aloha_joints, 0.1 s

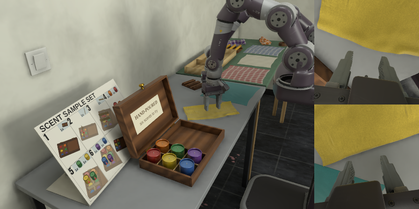R joints -32 51 10 85 0 34 -88, 450 59 68, 0 0 -100, 86 51 0, 51. L joints 1 31 24 113 2 12 -47, 386 196 69, 1 -1 -100, -70 -72 0, 50. Torso joints 726. Base. Camera -5 1253 650, 50 -74 -45, -85 -53 -6
[0.025, 0.533, 0.423, 1.970, 0.031, 0.203, -0.827, 0.54, -0.567, 0.895, 0.166, 1.481, -0.004, 0.600, -1.541, 0.54, 0.726, 0.000, 0.000, 0.000]

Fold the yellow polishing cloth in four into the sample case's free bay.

[-0.023, 0.588, 0.452, 1.942, 0.028, 0.150, -0.889, 0.54, -0.595, 0.978, 0.159, 1.402, -0.002, 0.599, -1.606, 0.54, 0.726, 0.000, 0.000, 0.000]
